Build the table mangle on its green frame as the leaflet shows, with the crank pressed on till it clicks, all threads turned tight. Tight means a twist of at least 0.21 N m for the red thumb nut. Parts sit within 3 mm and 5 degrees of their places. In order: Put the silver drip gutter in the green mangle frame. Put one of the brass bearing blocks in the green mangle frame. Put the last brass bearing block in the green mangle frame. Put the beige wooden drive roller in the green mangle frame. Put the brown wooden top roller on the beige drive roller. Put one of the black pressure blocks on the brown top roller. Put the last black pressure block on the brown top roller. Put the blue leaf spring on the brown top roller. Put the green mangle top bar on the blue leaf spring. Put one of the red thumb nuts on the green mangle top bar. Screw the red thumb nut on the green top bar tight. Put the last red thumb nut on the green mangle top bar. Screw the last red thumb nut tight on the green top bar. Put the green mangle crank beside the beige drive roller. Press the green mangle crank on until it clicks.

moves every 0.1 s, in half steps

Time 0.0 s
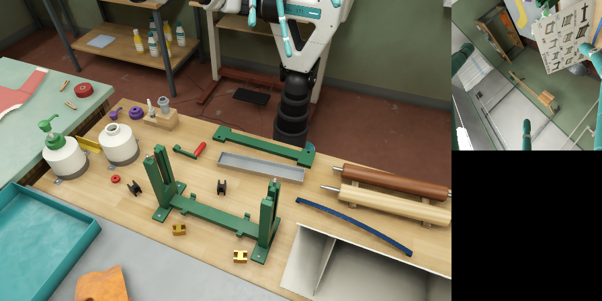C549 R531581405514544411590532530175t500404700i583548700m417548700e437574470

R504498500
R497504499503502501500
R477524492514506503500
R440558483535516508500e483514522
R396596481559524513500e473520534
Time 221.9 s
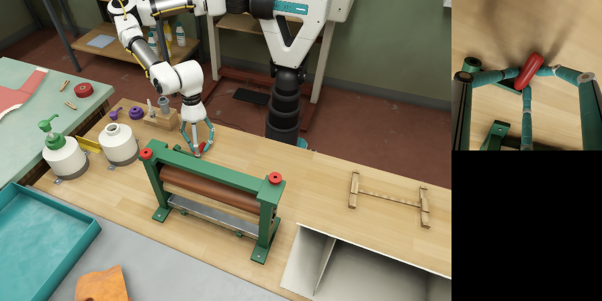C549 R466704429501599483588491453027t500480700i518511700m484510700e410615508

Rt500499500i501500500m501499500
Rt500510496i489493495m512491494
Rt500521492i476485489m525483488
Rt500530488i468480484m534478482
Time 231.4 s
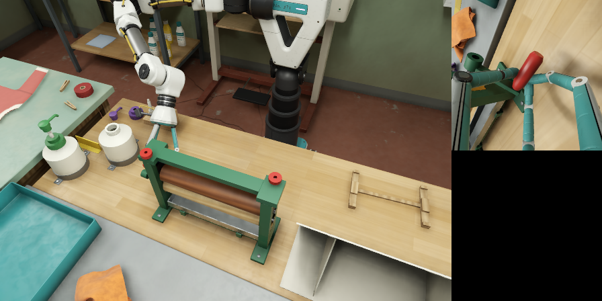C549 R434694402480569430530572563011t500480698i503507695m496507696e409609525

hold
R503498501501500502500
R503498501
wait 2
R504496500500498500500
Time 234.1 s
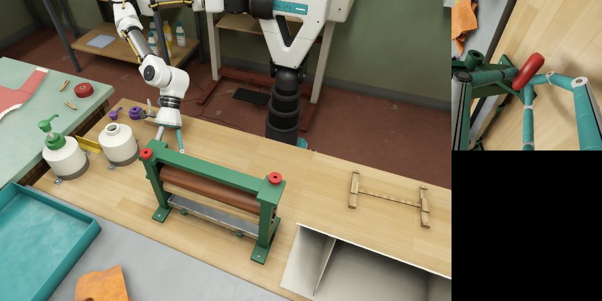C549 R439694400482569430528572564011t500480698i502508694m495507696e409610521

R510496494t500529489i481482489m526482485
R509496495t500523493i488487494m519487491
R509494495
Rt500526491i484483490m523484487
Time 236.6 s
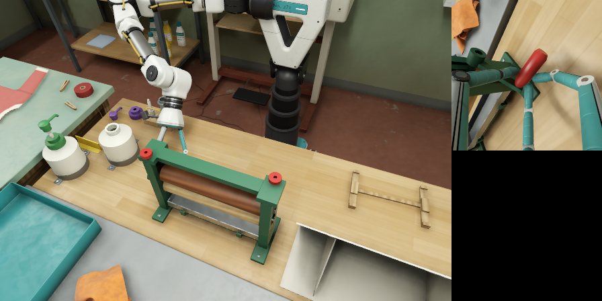C549 R440693398482569430528572564026t500475698i510512695m487511697e409610519

Rt500494501i517503504m488503502
Rt500500501i507500503
Rt500502500i501499501m498500501
R503496501
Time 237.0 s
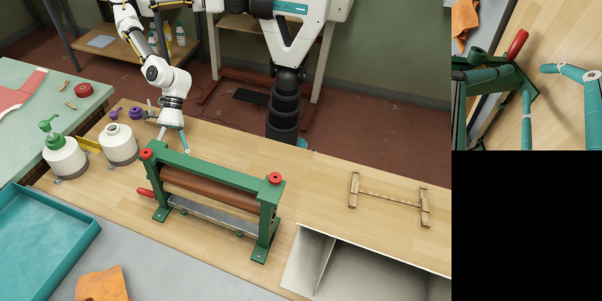C549 R440693399482569430528572564047t500470699i527515700m475514699e409610519

R503494503
R505490507i499500500
R507484512
R511476522
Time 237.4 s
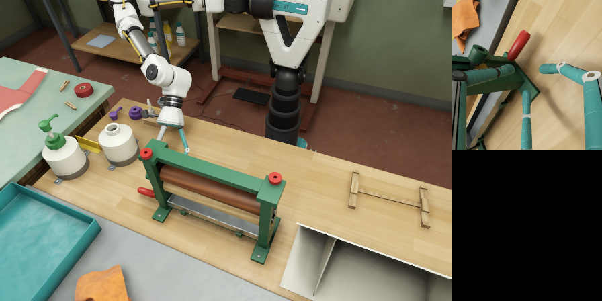C549 R441692399482569430528572564046t500471699i525515700m474515699e409609520

R509466524501496497500
R503456520506490493500
R491448505510480487500
R479442489515470479500
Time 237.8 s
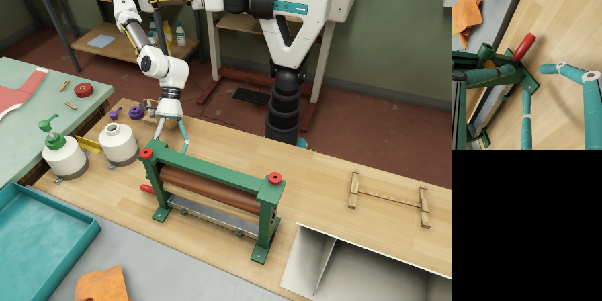C549 R441686403487572432527569567045t500471699i525515700m474515699e409607526

R468438474518464474500t500502500i498499500m502499500
R459438460516460468500t500507500i493496500m507496500
R453446452513456467500t500511500i489494500m510494500e499524485
R449462447510452464500t500511500i489494500m510494500
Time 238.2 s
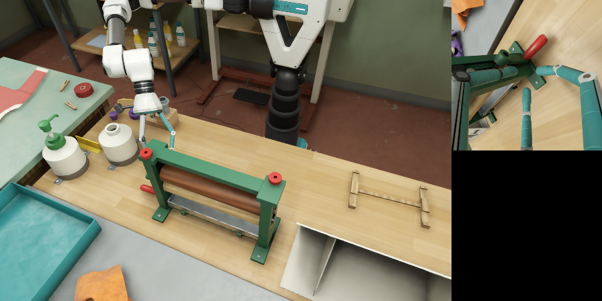C549 R437678398512579440521557579031t500478699i519511700m481511699e409605527

R443486443508446458500t500511500i489494500m510494500
R443506441502448456500t500504499i494496498m506497498
R454516447498456462500t500500501i499499500m501500500
R468516461496470474500t500503500i499499500m503499500
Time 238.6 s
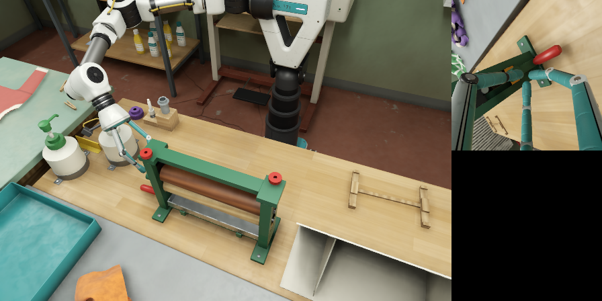C549 R429678390546575452510549586011t500486699i509505699m490506698e410614513

R486506480497484486500t500510497i488493496m512493496
Rt500501500i500500501m499500500
Rt500500501i499500500m500500501
R503498501t500502500i497499499m503499500
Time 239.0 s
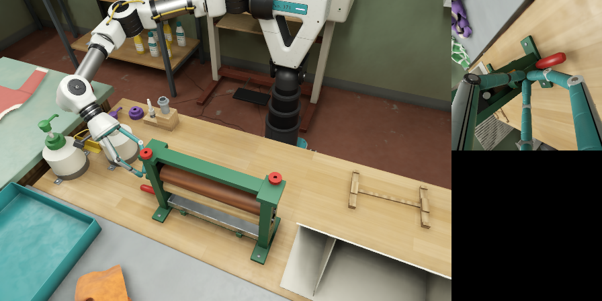C549 R427679387554571455507550586005t500490699i507504699m492505699e411617507

Rt500501500i501501500m500500501
hold
R506498500
R510498498
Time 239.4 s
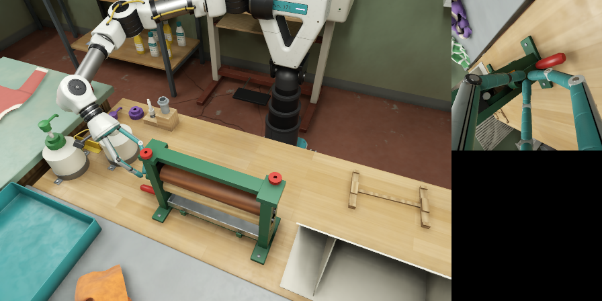C549 R427679387554571455507550586005t500491699i507504699m492504699e411617507

R516498496500498500500
R521498494
R521498494
R519498493
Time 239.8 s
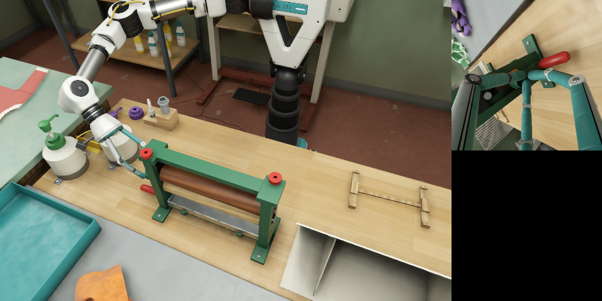C549 R430679386555571455506550586005t500491699i508505699m492505699e411617506

R517498494
R519498495
R519498495t500499501
R519498495
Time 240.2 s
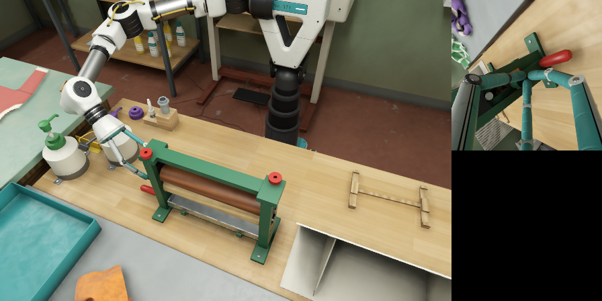C549 R432679385554571455506550586004t500492699i508505699m493505699e411617506

R519498495
R519498495t500498501m498499501
R519498495m497499501
Rt500497502
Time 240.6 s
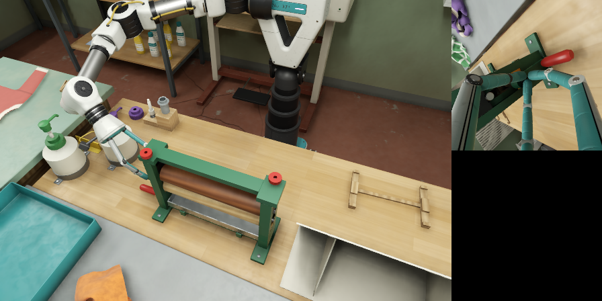C549 R432679385554571455507550586003t500493699i508505699m494506699e411617506

Rt500496502
Rm496498501
Rt500495502m496498501
Rt500494502m495497501
R516500496
R508500499t500493502
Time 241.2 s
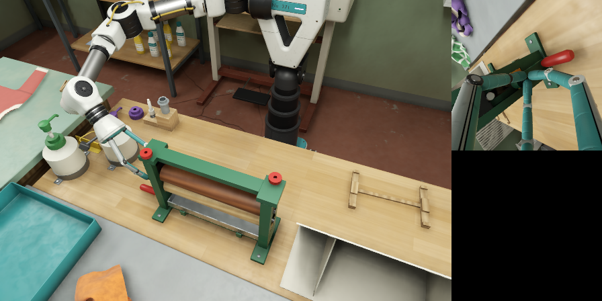C549 R432679385554571455506550586003t500493699i508505699m493505699e411617505

R498496505m494497501
R485482510503500503500t500493502
R473460513505500507500
R471430513512500515500t500499500m497500501
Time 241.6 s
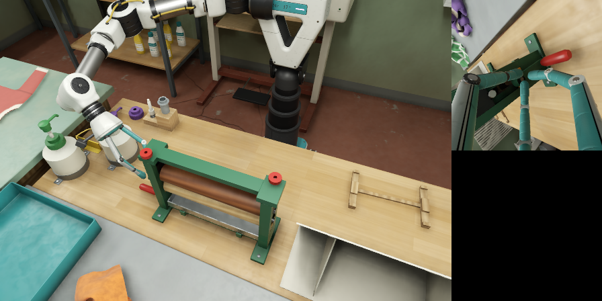C549 R430676386553573456505549587011t500486701i508505699m488502700e411616506

R475408512516500520500t500499499i504502501m498504500
R482392509520500524500t500494499i509505501m495507500
R488384507521500526500t500489499i513507500m491509499e509418467
R490384506521500526500t500485500i515509500m487509500e513416461
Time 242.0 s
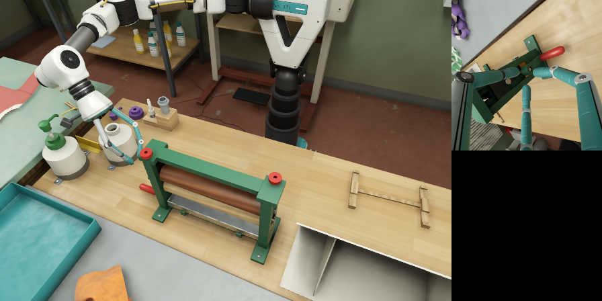C549 R425660388543583465499539592031t500477700i518511699m481511700e411605503

R489392504520500524500t500489500i511506500m490506500e517422461
R493412503516500519500
R495438504512500515500i502501500
R499464503
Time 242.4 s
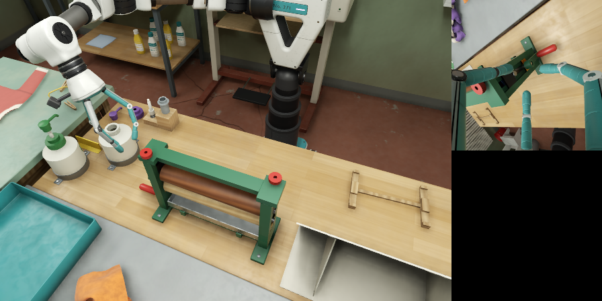C549 R423648389534590471496532595049t500469700i527515700m473515700e414594498

hold
hold
hold
hold
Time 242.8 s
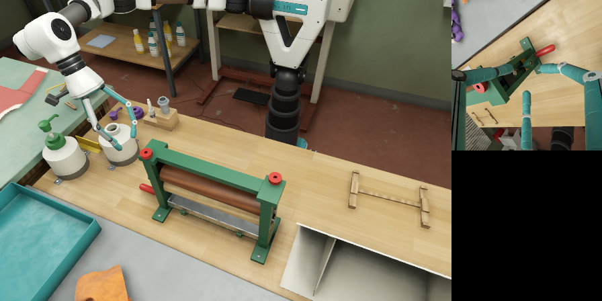C549 R422646389533591473496530595049t500469700i527515700m473515700e414592497

hold
R505498502
hold
R505498502
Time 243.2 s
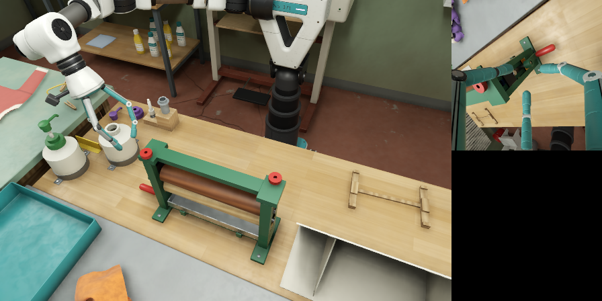C549 R423646389533591473495530595049t500469700i527515700m473515700e414592497

hold
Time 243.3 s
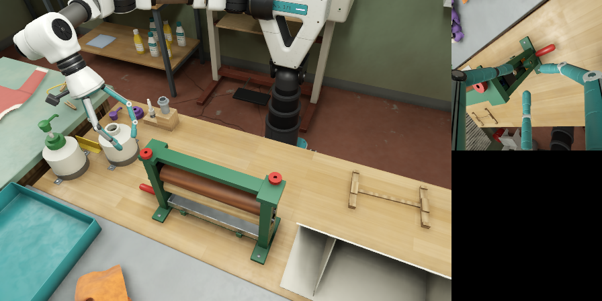C549 R423646389533591473495530595049t500469700i527515700m473515700e414592497

hold
hold
hold
hold
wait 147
done
